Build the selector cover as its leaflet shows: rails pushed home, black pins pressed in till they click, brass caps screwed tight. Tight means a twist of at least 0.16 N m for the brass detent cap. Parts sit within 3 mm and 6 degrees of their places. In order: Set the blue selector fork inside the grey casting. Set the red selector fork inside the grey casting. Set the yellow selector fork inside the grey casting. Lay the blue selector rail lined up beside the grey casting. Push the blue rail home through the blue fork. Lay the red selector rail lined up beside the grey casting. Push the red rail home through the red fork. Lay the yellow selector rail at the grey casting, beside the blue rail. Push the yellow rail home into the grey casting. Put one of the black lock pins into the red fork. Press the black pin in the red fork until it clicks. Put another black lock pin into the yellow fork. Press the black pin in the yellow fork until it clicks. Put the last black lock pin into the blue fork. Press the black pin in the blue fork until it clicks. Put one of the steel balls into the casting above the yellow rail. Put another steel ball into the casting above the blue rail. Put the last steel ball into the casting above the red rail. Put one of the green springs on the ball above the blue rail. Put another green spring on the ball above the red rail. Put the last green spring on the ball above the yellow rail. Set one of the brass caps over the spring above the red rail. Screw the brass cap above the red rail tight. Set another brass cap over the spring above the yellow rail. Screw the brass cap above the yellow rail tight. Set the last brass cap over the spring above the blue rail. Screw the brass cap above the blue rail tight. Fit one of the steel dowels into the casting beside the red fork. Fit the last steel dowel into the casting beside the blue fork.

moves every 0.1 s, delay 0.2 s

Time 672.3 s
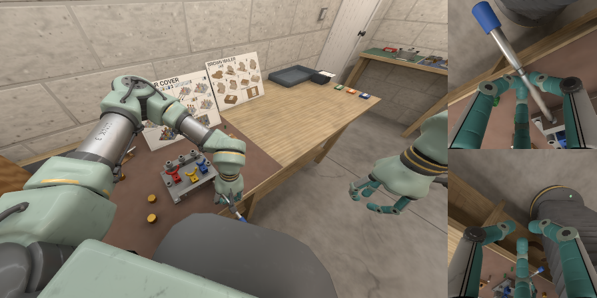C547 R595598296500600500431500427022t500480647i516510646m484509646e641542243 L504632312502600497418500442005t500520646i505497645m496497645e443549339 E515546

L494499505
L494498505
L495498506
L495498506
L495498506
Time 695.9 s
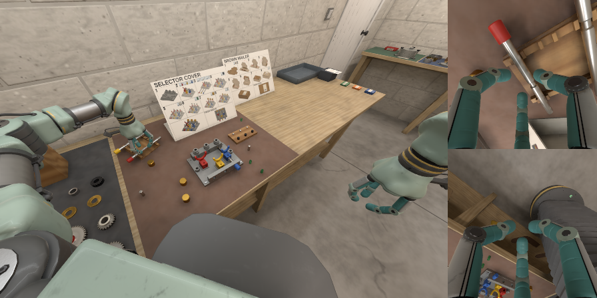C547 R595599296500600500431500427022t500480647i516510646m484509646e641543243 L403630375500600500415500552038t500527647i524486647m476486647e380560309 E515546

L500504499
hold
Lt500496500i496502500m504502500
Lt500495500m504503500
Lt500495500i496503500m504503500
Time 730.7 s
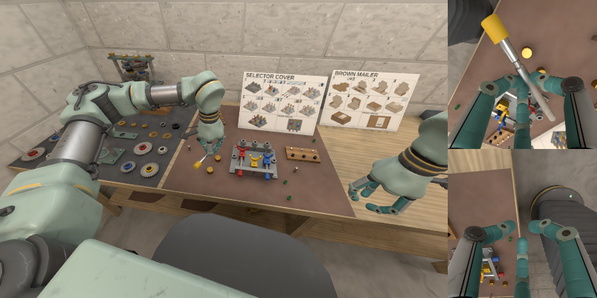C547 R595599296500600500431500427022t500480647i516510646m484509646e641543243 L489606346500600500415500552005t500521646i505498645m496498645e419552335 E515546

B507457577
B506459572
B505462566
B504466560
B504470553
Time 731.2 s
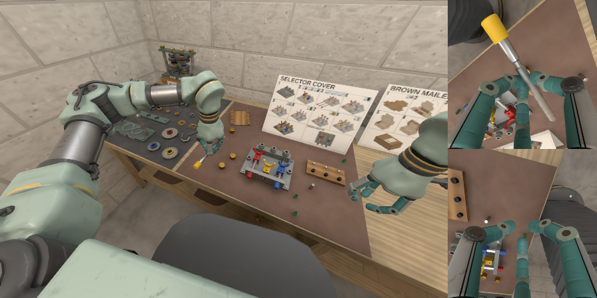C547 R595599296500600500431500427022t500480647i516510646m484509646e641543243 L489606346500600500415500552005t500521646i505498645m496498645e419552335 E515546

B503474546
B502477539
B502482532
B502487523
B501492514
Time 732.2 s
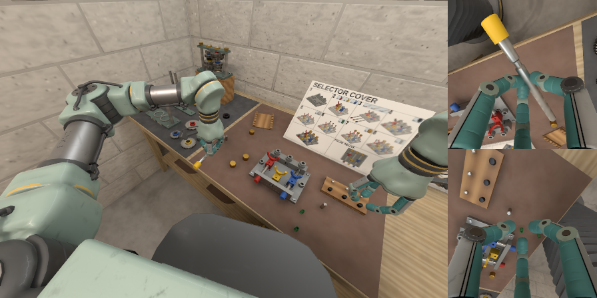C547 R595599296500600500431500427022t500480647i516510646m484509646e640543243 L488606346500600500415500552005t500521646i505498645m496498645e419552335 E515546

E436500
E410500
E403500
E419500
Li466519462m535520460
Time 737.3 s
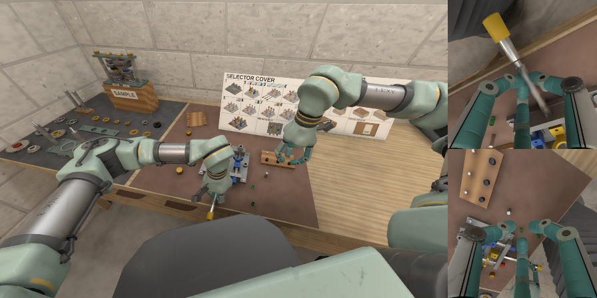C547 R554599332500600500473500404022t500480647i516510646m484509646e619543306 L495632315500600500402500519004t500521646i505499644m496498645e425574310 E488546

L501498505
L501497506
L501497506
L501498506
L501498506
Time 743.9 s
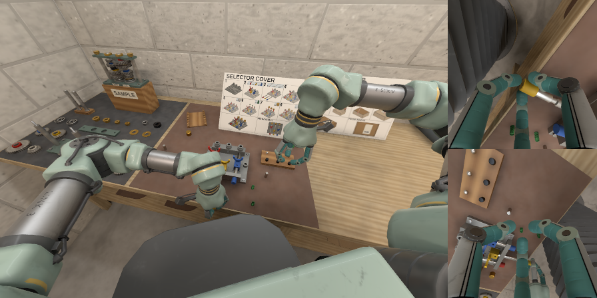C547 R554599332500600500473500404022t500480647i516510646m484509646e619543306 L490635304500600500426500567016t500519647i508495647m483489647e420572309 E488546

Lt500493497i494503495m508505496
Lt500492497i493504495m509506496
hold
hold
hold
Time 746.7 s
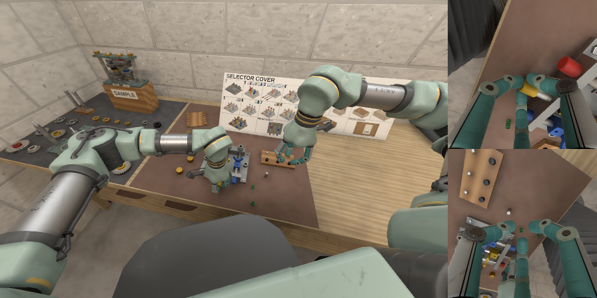C547 R554599332500600500473500404022t500480647i516510646m484509646e619543306 L494633325500600500426500567011t500516646i505497645m485489646e425567311 E488546

L502498512
L502497510
L502497509
L502498507
hold
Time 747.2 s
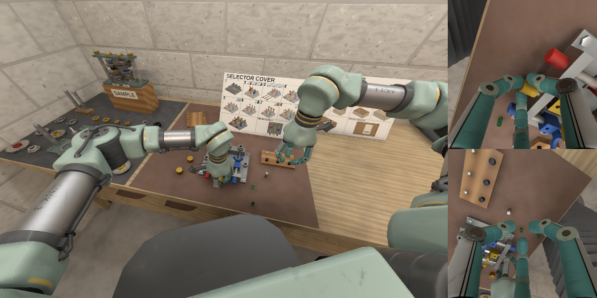C547 R554599332500600500473500404022t500480647i516510646m484509646e619543306 L495633330500600500426500567011t500516646i505497645m485489646e428567311 E488546

Lt500491495i492504496m509511494
L500498502
hold
hold
L500499499m507513494
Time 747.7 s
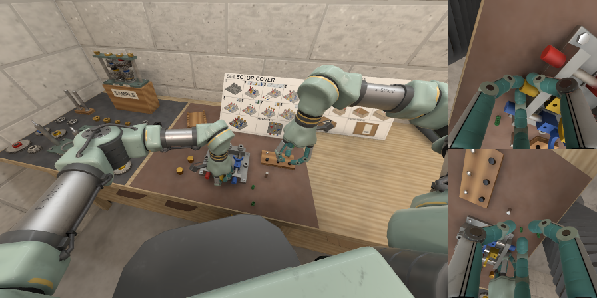C547 R554599332500600500473500404022t500480647i516510646m484509646e619543306 L496633332500600500426500568010t500516646i505497646m487489646e429567312 E488546

hold
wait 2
L499499500500500500500t500491496i494503496m508509495
Lt500496498i497501498m503505498
Lt500501500i501500500m499500500
Lt500502500i501499500m498499500
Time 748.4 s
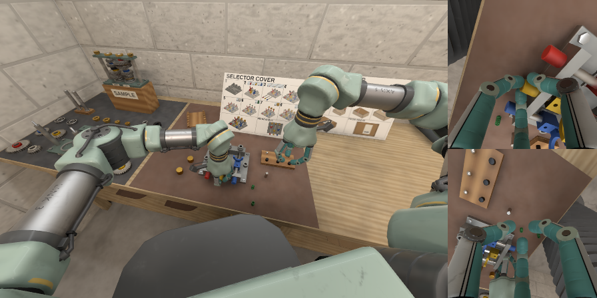C547 R554599332500600500473500404022t500480647i516510646m484509646e619543306 L496633331500600500426500568010t500517646i505497646m486489646e428567312 E488546

Lt500503500i502499500m497499500
Lt500503500i503498500m495499500
Lt500508500i513492500m489497501
Lt500509500i514492500m487497501
Lt500509500m486497501
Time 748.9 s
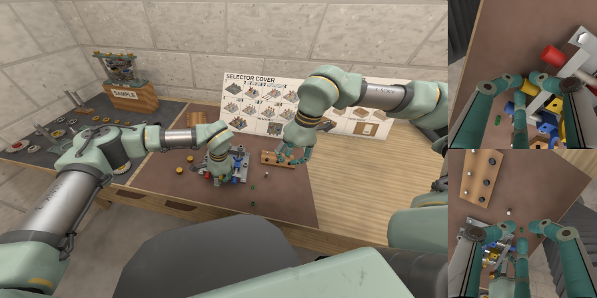C547 R554599332500600500473500404022t500480647i516510646m484509646e619543306 L496633331501600500426500568015t500520646i508496646m486487645e428567312 E488546

Lt500507500m486498501
L500499501t500505501m488501502
R499503505501505500500 L500490502t500500501i498501499m496503501
R497509511502512499500 L500478504t500494499i493504497m503507499
R495519522504523499500 L490464501t500490497i488507496m508510497
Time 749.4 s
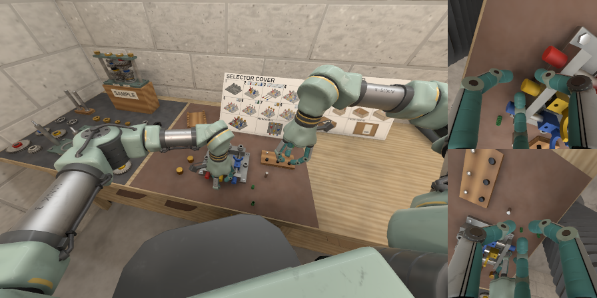C547 R554599332500600500472500404022t500480647i516510646m484509646e619543307 L496632331500600500427500568037t500529646i521488646m480484645e428567312 E488546

R493528532506534499500 L476456493500501500500t500491497i489506496m510508496
R490536540508543500500 L455458483t500493498i492504497m508505497
R489537542509546501500 L443467478500502500500t500504503i506496504m495497504
R492527530507533501500 L454481482t500502503m495497505
R496514516505518501500 L473491489t500504502i506497503m495497503
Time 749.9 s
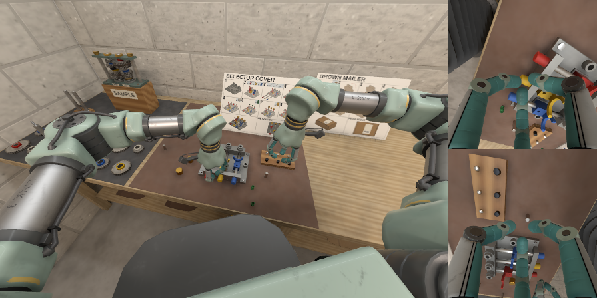C547 R552609343502600506438506422022t500480647i516510646m484509646e615547310 L488619329500600501427500568012t500518643i509495642m488493642e422558311 E488546

Lt500497499i497502499m504502499
R501500500 Lt500499500i500500501m501500500
Lt500496499i496502498m505503498
Lt500493498i493504496m508505496
Lt500500501i503498501m497499501
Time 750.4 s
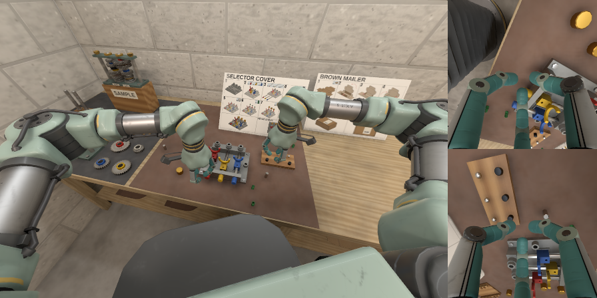C547 R551614350503599511422509438022t500480647i516510646m484509646e613552313 L479616326500600500428500569020t500520646i514492645m485491645e411554307 E488546

L493498497
L484495493
L469491488500501500500m497498501
L451487482
L436484477500502500500
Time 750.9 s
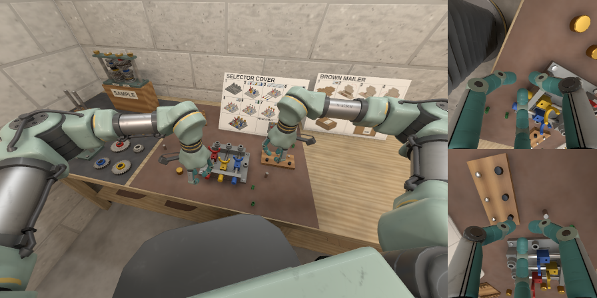C547 R551614350503599511422509438022t500480647i516510646m484509646e613552314 L476615325500600500428500569022t500520647i516490646m483491646e409554306 E488546

L427482473500502500500
L423481471500502500500
L423480471500502500500
L423480471500502500500
L423481471
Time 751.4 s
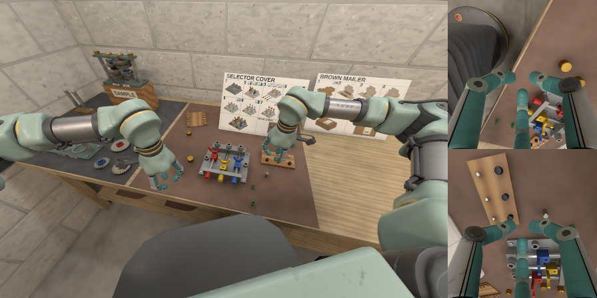C547 R551614350503599511422509438022t500480647i516510646m484509646e613552314 L451609316501600501430500571023t500520647i517490646m483490646e388550293 E488546

L424481471499502501500
L426482472499502501500
L434484475
L447487480500502500500
L464491486
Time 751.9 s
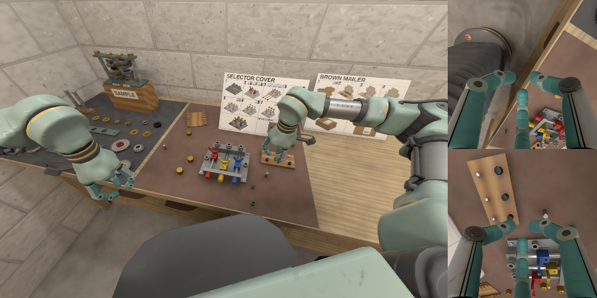C547 R551614350503599511422509438022t500480647i516510646m484509646e613552314 L420602305500600500432500573023t500520647i517490646m483490646e366545265 E488546

L481494493
hold
L499498499
hold
hold
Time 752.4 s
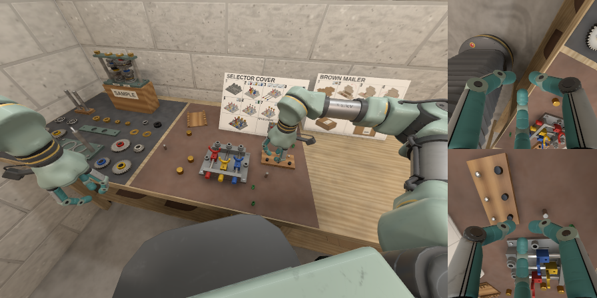C547 R551614350503599511422509438022t500480647i516510646m484509646e613552314 L408599302501600500433500574023t500520647i517490646m483490646e360544250 E488546

hold
hold
B500503497
B501514485
B502530469
B504545454
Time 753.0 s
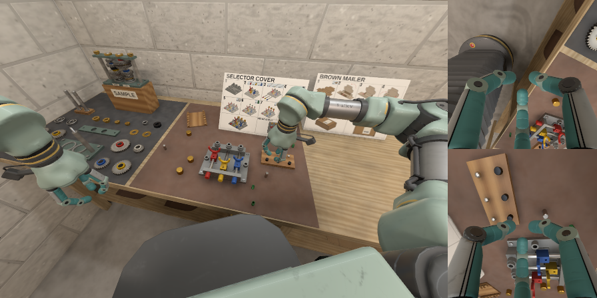C547 R551614350503599511422509438022t500480647i516510646m484509646e613552314 L408599301500600500433500574023t500520647i517490646m483490646e359544249 E488546

B504553447
R495497498 B505553446
B504546453
B503532466
B501515483
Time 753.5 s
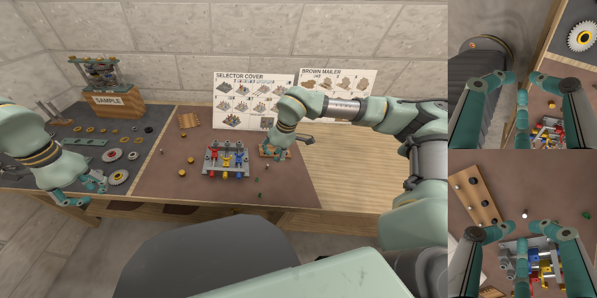C546 R551613350503599511422510438022t500480647i516510646m484509646e615552318 L408599302501600501432500574023t500520647i517490646m483490646e363544248 E488546

hold
hold
hold
hold
hold
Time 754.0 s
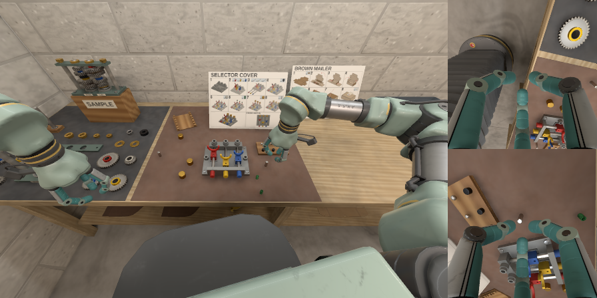C547 R551615350502599511422509438022t500480647i516510646m484509646e613552313 L408599301500600500433500574023t500520647i517490646m483490646e359544250 E488546

L497500499
hold
hold
hold
hold
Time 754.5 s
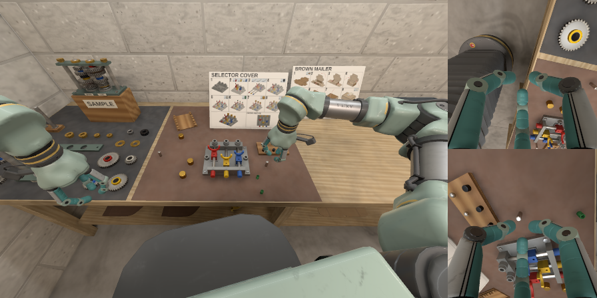C547 R551614350503599511422509438022t500480647i516510646m484509646e614552314 L408599301501600500433500574023t500520647i517490646m483490646e360544250 E488546

hold
hold
R499501506500509501500t500501500
R499503515499519502500
R499507528498534504500
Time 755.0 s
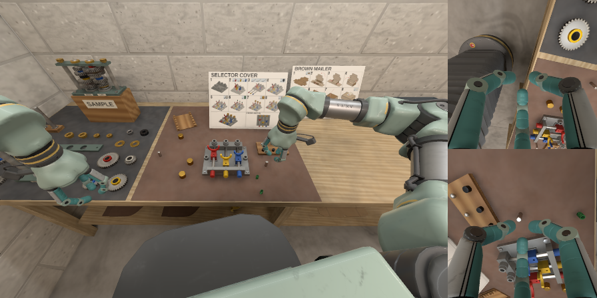C547 R551614350503599511422509438022t500480647i516510646m484509646e613552314 L408599301500600500433500574023t500520647i517490646m483490646e360544250 E488546

R498509537497544505500
R498510543497552505500
R498511545496555505500
R498513543496556504500
R498514539497554503500
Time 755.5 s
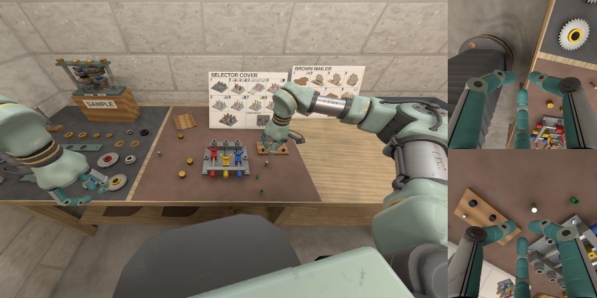C547 R550618363502600506401503485022t500481647i516510646m484509646e608556318 L408599301500600500433500574023t500520647i517490646m483490646e359544250 E488546

R498515528497546502500
R499515516498535501500
R500511507499521501500
hold
hold
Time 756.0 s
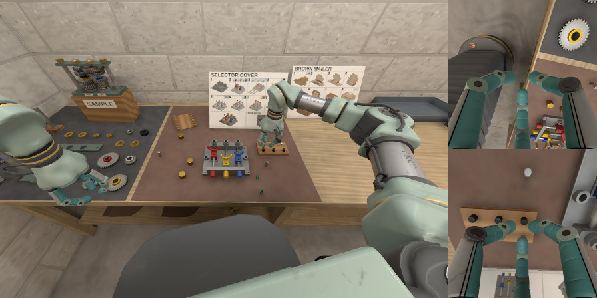C547 R549624375500600500413500549022t500481647i516510646m484509646e599562324 L408599301500600500433500574023t500520647i517490646m483490646e360544250 E488546

R500499499500501500500
hold
hold
hold
R497500497504492495500
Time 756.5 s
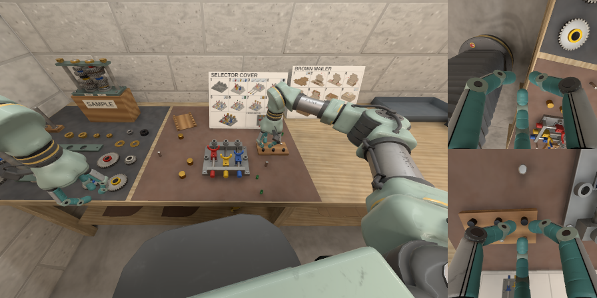C547 R549625376500600500416500554022t500481647i516510646m484509646e598563324 L408599301500600500433500574023t500520647i517490646m483490646e360544250 E488546

R494501496507484491500
R492501496510478487500
R492501496509479487500
R494500497506485491500
R497499498503492495500
hold
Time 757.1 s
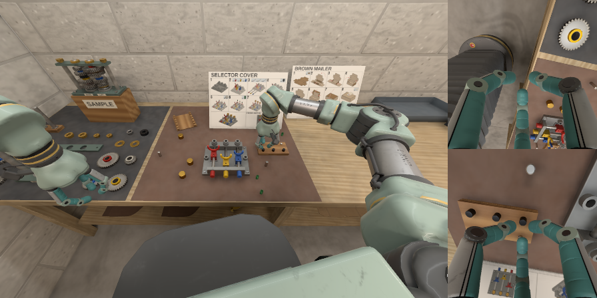C547 R548626375511599509407506537022t500481647i516510646m484509646e596562326 L408599301500600500433500574023t500520647i517490646m483490646e360544250 E488546

hold
hold
R502508500
R503517501
R504523502
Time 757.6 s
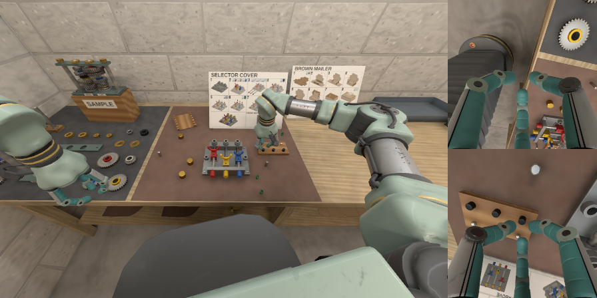C547 R547626375514598513405510531022t500481647i516510646m484509646e595561326 L408599301500600500433500574023t500520647i517490646m483490646e360544250 E488546

R504521502
R503513501
hold
hold
Rt500505500i497499501m503498501
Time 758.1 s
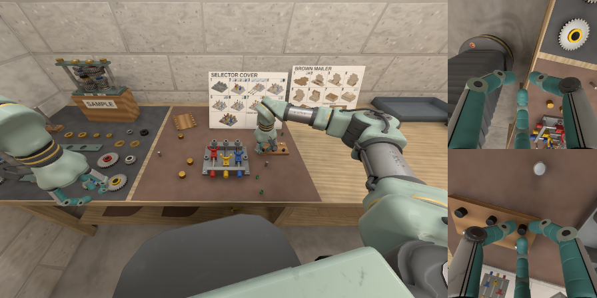C547 R548633376514598513405510531022t500481647i516509646m484509646e595565326 L408599301500600500433500574023t500520647i517490646m483490646e360544250 E488546

Ri497498501
Rt500505500i497498501m504498500
Rt500505499i496498500m506497499
Rt500503500i496498500
Rt500500499i496497500m501500500
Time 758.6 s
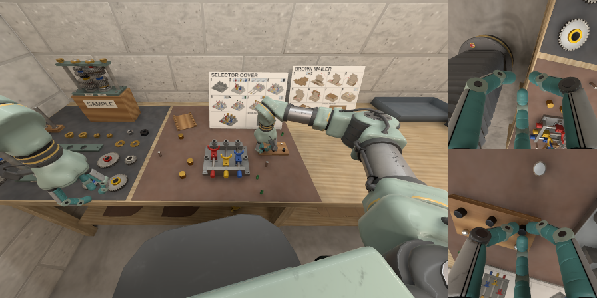C547 R548633376514598513405510531013t500486647i512507647m487508647e595565326 L408599301500600500433500574023t500520647i517490646m483490646e360544250 E488546

Rt500504498i497498498m504497497
Rt500509496i492495495m510494494
Rt500512495i489493493m514492492
Rt500509496i491495495m511494494
Rt500508496
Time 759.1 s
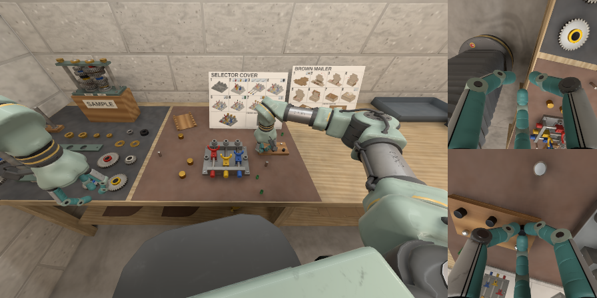C547 R548633376514598513405510531009t500488646i510506646m488507646e595566326 L408599301500600500433500574023t500520647i517490646m483490646e360544250 E488546

hold
Rm510493494
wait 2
R500488499500499500500
R498477498501497500500
R485468495501491500500
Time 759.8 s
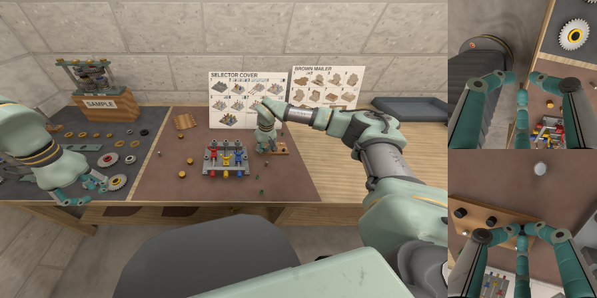C547 R548633376514598513405510531008t500488646i510506646m489507646e595566326 L408599301500600500433500574023t500520647i517490646m483490646e360544250 E488546

R468465491501485501500
R449469486500480500500e474480514
R436474483501477500500
R429478481501476500500
R426479480501476500500
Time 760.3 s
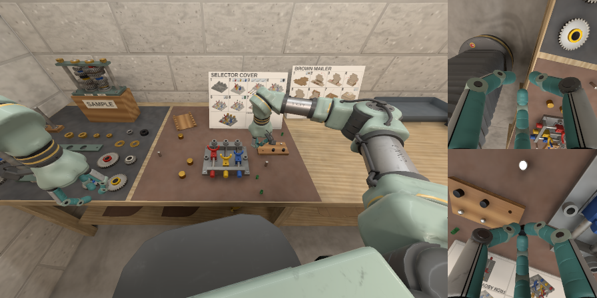C547 R537622374511598516402509515008t500488646i510506646m489507646e593559328 L408599301500600500433500574023t500520647i517490646m483490646e359544250 E488546

R426479479502476500500
R426480479502476500500
R426480479503476499500
R429484481503476499500
R443501484503476499500
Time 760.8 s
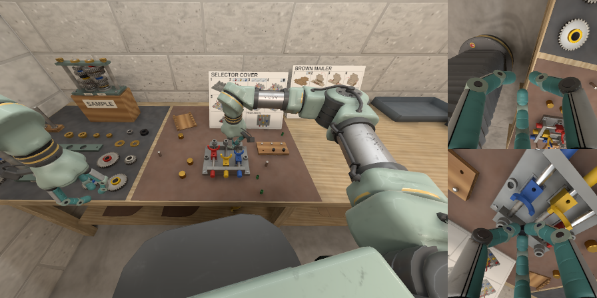C547 R511615367507598520402510485008t500488646i510506646m489507646e575553334 L408599301500600500433500574023t500520647i517490646m483490646e360544250 E488546

R461520489503478499500
R481531493502484499500
R493531497501490500500
R500520498
R501510499
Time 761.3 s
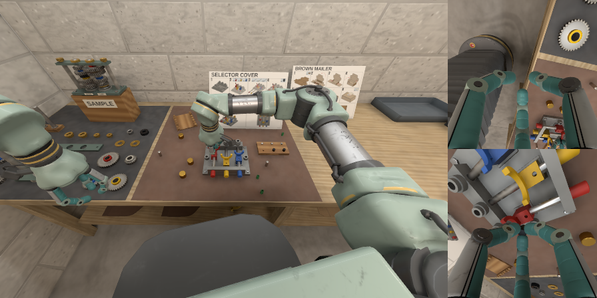C547 R489617362501597525411513455008t500488646i510506646m489507646e558554337 L408599301501600500433500574023t500520647i517490646m483490646e360544250 E488546

hold
hold
hold
hold
hold
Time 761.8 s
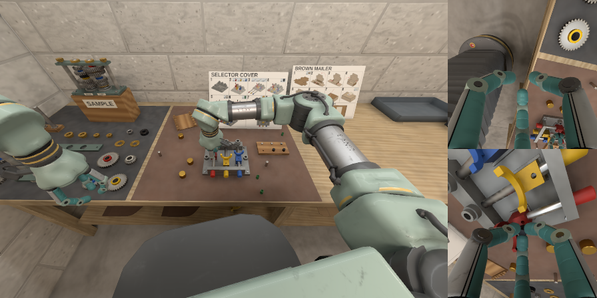C547 R488622361500597526413513452008t500488646i510506646m489507646e558558337 L408599301500600500433500574023t500520647i517490646m483490646e360544250 E488546

hold
R503499499
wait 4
R502500501
R503501501
R503502501
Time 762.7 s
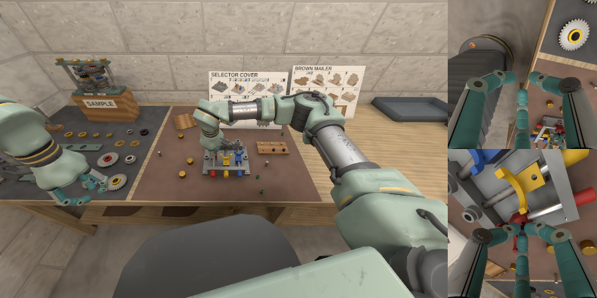C547 R489622361500597525413513452008t500488646i510506646m489507646e558558337 L408599301500600500433500574023t500520647i517490646m483490646e360544250 E488546

R502503500
R501503500
R501503500
R501503499
R501503499
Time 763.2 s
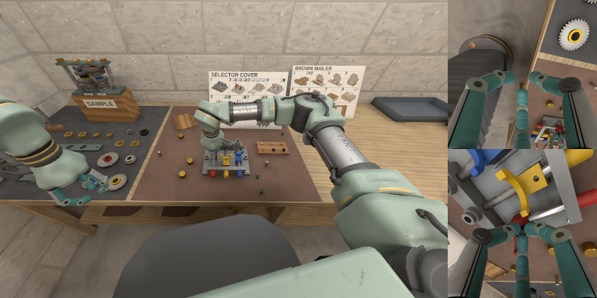C547 R489623362500597525413513452008t500488646i510506646m489507646e559559337 L408599301500600500433500574023t500520647i517490646m483490646e360544250 E488546

hold
Rt500509495i489494493m511492493
Rt500510495i487493493m512491493
Rt500511494i486493492m514490492
Ri487493492
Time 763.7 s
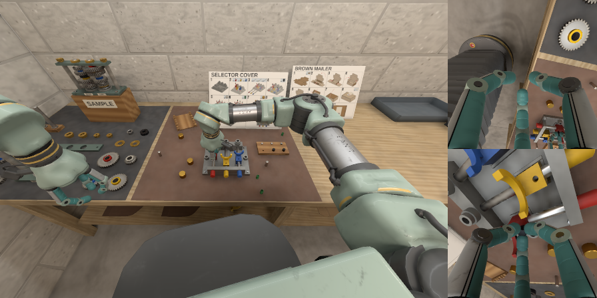C547 R489624362500597526413513452008t500488646i510506646m489506646e558559337 L408599301500600500433500574023t500520647i517490646m483490646e360544250 E488546

hold
R502502500t500514493i484491490m517489489
R501504500i484491489m518488488
R501505500
R501507499t500514492
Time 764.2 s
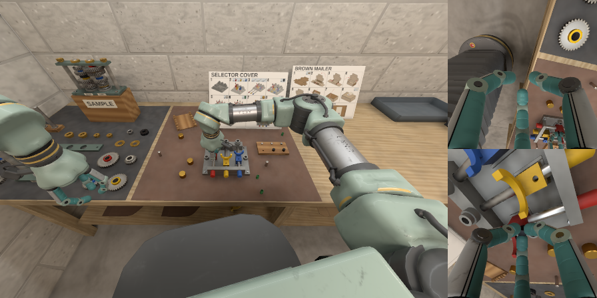C547 R489624362500597526413513452008t500488646i509506646m489506646e558559337 L408599301500600500433500574023t500520647i517490646m483490646e360544250 E488546

R502508500
R502509500
R502509500
hold
hold
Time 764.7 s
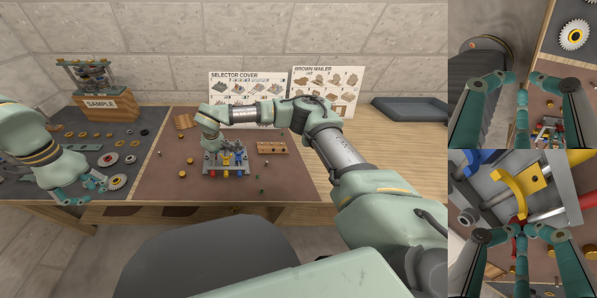C547 R489625363500597526413513452007t500488646i509505645m489506646e558560338 L408599302500600500433500574023t500520647i517490646m483490646e360544251 E488546

R502504500t499514493i485492491m517490489
R502500499t500510495i489494494m513492493
Rt500504498i496498498m505497498
R502500499t500499500i501500500m499500500
Rt500498500i501501500m498501500
Rt500497500i502501500m497501500
hold
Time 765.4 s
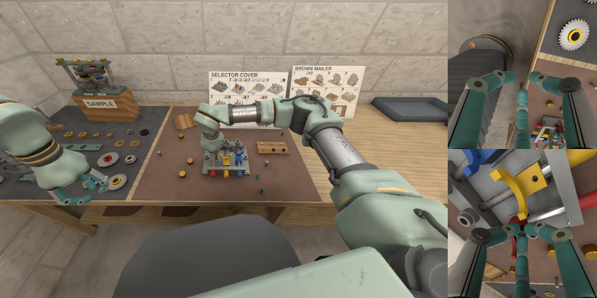C547 R489625362500597526413513452009t500487646i510506645m488506646e558560337 L408599301500600500433500574023t500520647i517490646m483490646e360544250 E488546

hold
hold
R501497500
R501490498m498500500
R501483497499503501500t500503500i499499501m502499500
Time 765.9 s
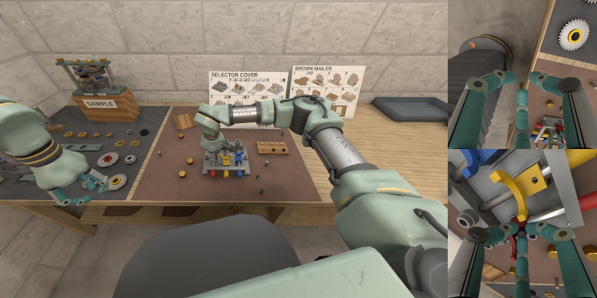C547 R489626362500597526413513452014t500484646i512507645m486508646e558560337 L408599301500600500433500574023t500520647i517490646m483490646e360544250 E488546

R501477499494513503500t500503501i498499502m503498501
R501478502488524505500t500503501i498499501
R501487505483533505500t500504500i496498500m504498500
R500497505482536505500t500505500i495497500m505497500
R501506503485531503500t500505500i495497500m505497500
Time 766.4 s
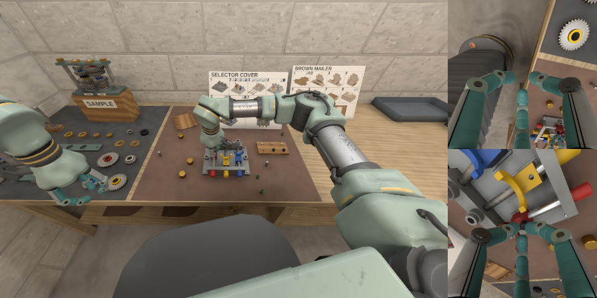C547 R489620362500598521408509461010t500487647i511506647m488506647e558558337 L408599301500600500433500574023t500520647i517490646m483490646e360544250 E488546

R501509501489523502500t500505500i495497500m505497500
R501507499494513501500t500501500i498499499m503499499
R501505499t500505498i494496497m507497497
R501503499i493496496m507496496
R501504499
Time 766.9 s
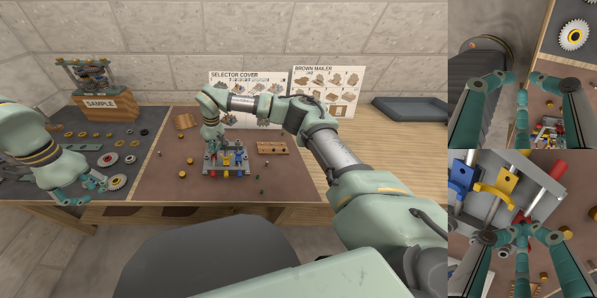C547 R489621363500600501400500499000t500492647i507504648m493504648e555561337 L408599301500600500433500574023t500520647i517490646m483490646e360544250 E488546

R501506500
R501507500
R502508501
R502509501
R503511501t500509495i489493493m512494493
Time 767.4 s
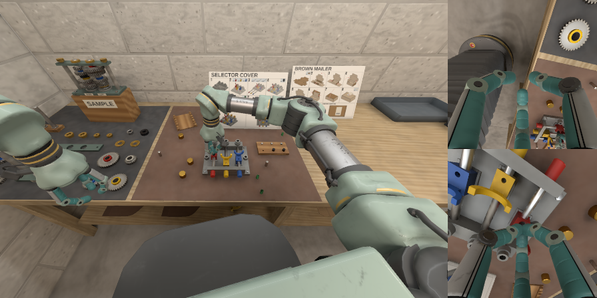C547 R489622363500600500400500500000t500492647i506503647m493503647e555562337 L408599301500600500433500574023t500520647i517490646m483490646e360544250 E488546

R503512501t500514492i483490489m517491488
R503513501i482490488m518491488
R503514501t500514492
hold
hold
